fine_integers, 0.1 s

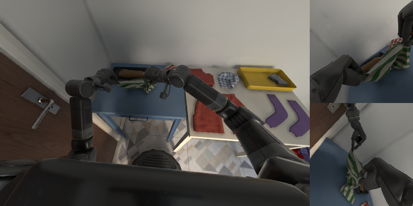R 498 84 937, 36 28 -89, 28 88 39, 0, tips 11 43 122, 18 50 123, 6 45 63, -10 43 56, -22 41 51. L 496 272 936, 42 -14 -90, -90 7 -43, 0, tips 15 -38 125, 17 -52 126, 6 -45 63, -10 -43 56, -22 -42 51. Base. Head 5 55. Camera 82 7 1373, 54 5 -84, 9 -100 0
49824,8449,93726,4983,27407,4981,0,1062,4259,12202,1834,4998,12324,629,4494,6294,-1003,4322,5618,-2176,4146,5100,49577,27213,93613,-19128,21221,-5784,0,1494,-3842,12489,1659,-5182,12573,638,-4476,6285,-1015,-4304,5590,-2206,-4212,5062,0,0,0,874,9576

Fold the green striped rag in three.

47902,8327,92523,4930,27381,4795,0,1642,5309,11796,1861,4122,11941,628,4491,6300,-1013,4331,5608,-2181,4194,5057,47712,27229,92484,-19223,21328,-5551,0,2021,-7678,10425,2499,-1509,10286,639,-4478,6274,-1025,-4306,5559,-2141,-4127,5130,-3,0,0,873,9573
